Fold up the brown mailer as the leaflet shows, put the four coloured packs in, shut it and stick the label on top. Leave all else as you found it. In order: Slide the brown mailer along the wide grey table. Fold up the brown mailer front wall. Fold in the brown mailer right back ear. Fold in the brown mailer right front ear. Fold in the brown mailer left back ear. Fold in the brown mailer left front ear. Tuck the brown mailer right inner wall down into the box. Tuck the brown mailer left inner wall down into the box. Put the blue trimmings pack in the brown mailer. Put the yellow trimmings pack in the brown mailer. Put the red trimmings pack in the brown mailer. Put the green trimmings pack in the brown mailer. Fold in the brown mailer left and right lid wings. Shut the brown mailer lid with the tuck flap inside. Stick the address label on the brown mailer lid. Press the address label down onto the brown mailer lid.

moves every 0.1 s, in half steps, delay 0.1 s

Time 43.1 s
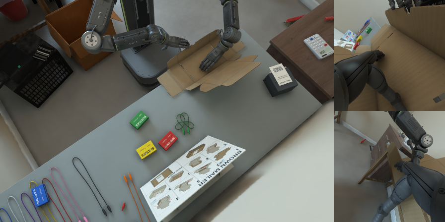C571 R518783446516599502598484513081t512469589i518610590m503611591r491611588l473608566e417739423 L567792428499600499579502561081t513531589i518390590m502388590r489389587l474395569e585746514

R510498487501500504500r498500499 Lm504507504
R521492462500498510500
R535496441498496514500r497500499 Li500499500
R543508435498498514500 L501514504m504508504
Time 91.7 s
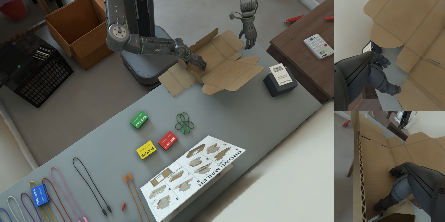C571 R545788421503600499600496493081t513490603i517589604m503590605r490590602l476587586e450720415 L611773445500600500460500592061t513498604i518423605m504424605r490423602l477421590e601732542

Rt503507502 L482570443500466500500
L457560463500468500500
Rt503507501 L441528506499474498500
Rt503506501 L431498548499482498500
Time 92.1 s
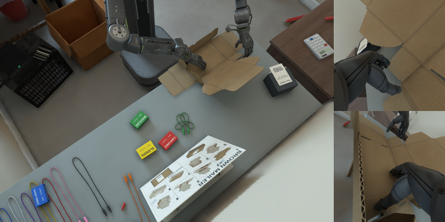C571 R545788421504600499600496493081t514490603i517589604m504589605r490590602l476587586e450720415 L606782439500600500444500583061t513498604i518423605m504424605r490423602l477421590e598737534

Rt502505501 L428484573499486498500
Rt502503500 L423490570i500502501
L415500553i501503501e507492525
L410512526i501503501e503482495
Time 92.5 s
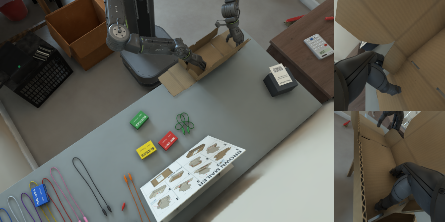C571 R545788421504600499600496493081t513490603i517589604m503590605r490590602l476587586e450720415 L594780450501600499439501579062t513498604i517422605m504424605r490423602l477421590e599738542

Rt504503500 L409520496i501503500e497476458
Rt501502501i500498500m500496500 L418528468e490476434
Rt500507502i500495501 L430528448e484474420
Rt500513503i500493502 L447524437501500502500e477478414
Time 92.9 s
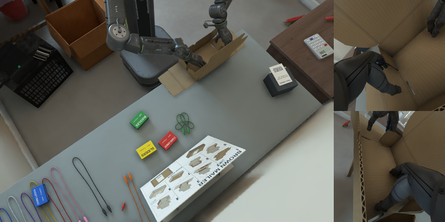C571 R545788421503600499600496492081t513489602i517587605m503589605r490590602l476587586e450720415 L581784448500600499439501579061t513498604i518425605m504424605r490423602l477421590e599735537

Rt500514504 L462516430e473490422
Rt500510503i500499501m500497501 L478508441e474496436
Rt500507502i500501500m500497501 L490502462i500499500
Rt500505501i500502499m500498501 Li500498500
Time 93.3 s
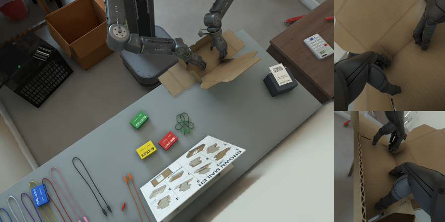C571 R545788421503600500600497492081t513491604i517584606m503590605r490590602l476587586e451720415 L575786437500600500439500579060t513498604i518426605m504424605r490423602l477421590e595732523

Rt500504501 L499500496
Rt500503501i500503499 Li500497500
Rt500502501m500499501
Rt500501501i500504499
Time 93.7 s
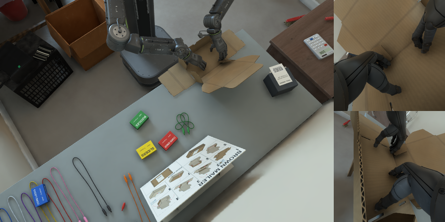C571 R545788421503600499600497492081t513491604i517584606m503590605r490590602l476587586e450720415 L575787436500600500439500579061t513498604i517424605m504424605r490423602l477421590e595732523

Ri500504499
Li501498500
Rt500501500
hold
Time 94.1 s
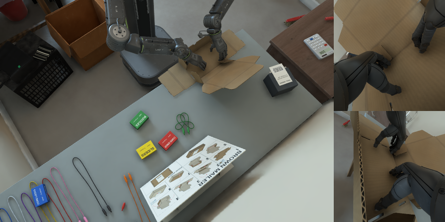C571 R545788421503600499600497492081t513490603i517588605m503590605r490590602l476587586e450720415 L575787436500600500439500579061t513498604i518424606m504424605r490423602l477421590e595732523

Rt500501500
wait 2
Rt500501501
hold
L502498512i500498499
L507498531
L514496546
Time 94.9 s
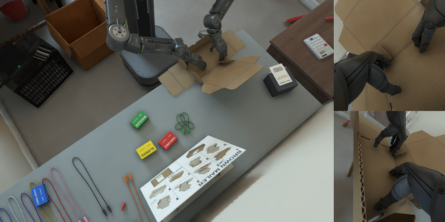C571 R545788421503600499600497492081t513490603i517588605m503590605r490590602l476587586e450720415 L575786436500600500439500579062t513498604i518423605m504424605r490423602l477421590e595732523

L524496552
L533494550
L540494547i499501501
L542480546
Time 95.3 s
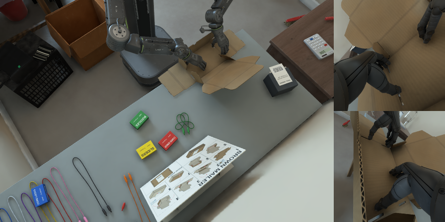C571 R545788421503600499600497492081t513490603i517588605m503590605r490590602l476587586e450720415 L579785446500600499439500579062t513498604i518422605m504424605r490423602l477421590e599731533

L542460549i500502500
L540436553
L535418556e517450563
L526424548e513458554
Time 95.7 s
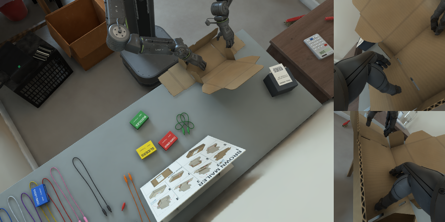C571 R545788421503600499600497492081t513490603i517588605m503589605r490590602l476587586e450720415 L586778454500600499439500579061t513498604i518424605m504424605r490423602l477421590e602726544

L515450529e507470531
hold
hold
hold
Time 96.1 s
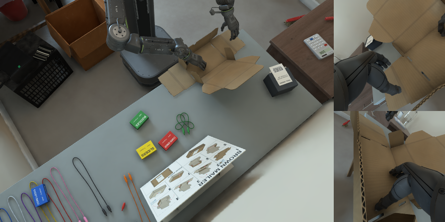C571 R545788421503600499600497492081t513490603i517588605m503589605r490590602l476587586e450720415 L589770459500600499439500579061t513498604i518424605m504424605r490423602l477421590e603722549

hold
L495498517500514500500t500499500i500501500m500501500r500502500l500502501
L492496535500528500500t500497500i500502500m500502500r500503500l500503501
L489494547500540500500t500494501i500504501m500501500
